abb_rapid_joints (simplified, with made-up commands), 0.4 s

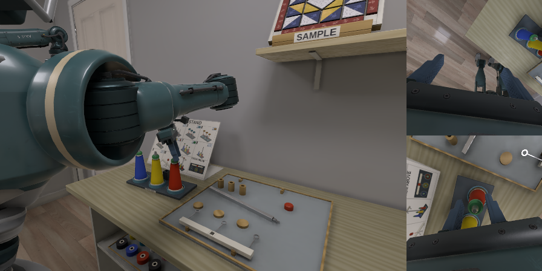R joints 96 31 -103 94 -96 93 143, 493 -175 965, 7 -28 -96, -98 -17 -2, 41. L joints 136 41 -118 72 -60 104 -154, 494 308 1231, 0 0 -100, 0 -100 0, 110. Torso joints 412. Base. Camera -224 -430 1217, 96 20 -22, 20 -98 -1
T_ROB_R: MoveAbsJ [96.2,30.6,-102.6,94.3,-96.3,93.2,143.5], v10, fine, tool0;
T_ROB_R: g_MoveTo 41.5;
T_ROB_L: MoveAbsJ [135.8,41.2,-118.4,72.2,-59.8,104.1,-153.7], v10, fine, tool0;
T_ROB_L: g_MoveTo 110.0;
Set_torso [412.3];
Set_base [0.0,0.0,0.0];

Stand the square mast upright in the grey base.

T_ROB_R: MoveAbsJ [97.7,46.4,-101.5,104.5,-96.8,84.9,147.5], v200, fine, tool0;
T_ROB_L: MoveAbsJ [136.0,40.8,-118.3,71.4,-59.6,104.6,-154.0], v10, fine, tool0;
Set_torso [407.7];
